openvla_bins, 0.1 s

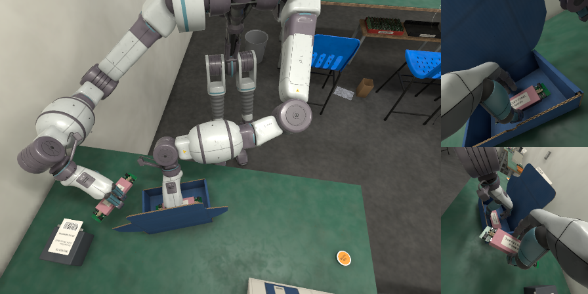R -376 166 794, 2 50 87, 86 43 -27, 43, tips 22 28 152, 29 91 154, 6 92 154. L -173 227 898, 4 50 86, -19 -84 50, 57, tips 21 -19 153, 30 -96 155, 5 -97 155. Base. Camera 930, -2 -50 -86

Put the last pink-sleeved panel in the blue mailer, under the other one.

128 128 128 128 128 128 61 128 127 128 128 128 128 129 129 128 129 118 114 128 128 128 123 128 128 128 128 128 128 128 128 128 128 128 128
